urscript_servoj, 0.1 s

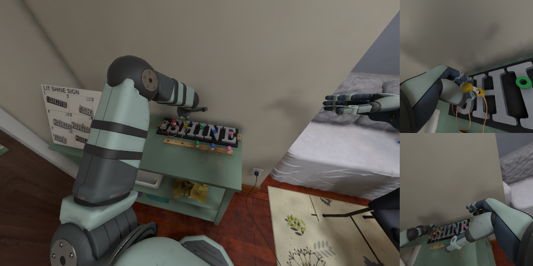R joints 146 61 68 109 35 -24 27, 487 -125 385, -1 95 -31, 96 -8 -26, 81, tips 13 -10 103, 18 89 104, 3 90 105, -11 90 102. L joints 134 12 6 91 38 -9 25, 589 354 74, 1 1 -100, -64 -76 -2, 11, tips 12 -27 104, 20 -50 105, 5 -51 105, -8 -36 47. Torso joints 683. Base. Camera 126 35 557, 62 31 -72, 44 -90 0
servoj([2.5537, 1.0732, 1.1798, 1.9102, 0.6099, -0.4194, 0.4744]) # right
rq_move(0) # right
set_thumb([0.013, -0.010, 0.103]) # right
set_index([0.018, 0.089, 0.104]) # right
set_middle([0.003, 0.090, 0.105]) # right
set_ring([-0.011, 0.090, 0.102]) # right
servoj([2.3415, 0.2037, 0.1120, 1.5814, 0.6559, -0.1544, 0.4356]) # left
rq_move(220) # left
set_thumb([0.012, -0.027, 0.104]) # left
set_index([0.020, -0.050, 0.105]) # left
set_middle([0.005, -0.051, 0.105]) # left
set_ring([-0.008, -0.036, 0.047]) # left
set_torso([0.683])
set_base([0.000, 0.000, 0.0000])

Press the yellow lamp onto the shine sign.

servoj([2.3254, 0.1972, 0.1110, 1.5812, 0.6583, -0.1353, 0.4455]) # left
rq_move(255) # left
set_thumb([0.013, -0.040, 0.100]) # left
set_index([0.018, -0.044, 0.103]) # left
set_middle([0.005, -0.045, 0.102]) # left
set_ring([-0.008, -0.035, 0.047]) # left
set_base([0.000, 0.000, -0.0002])
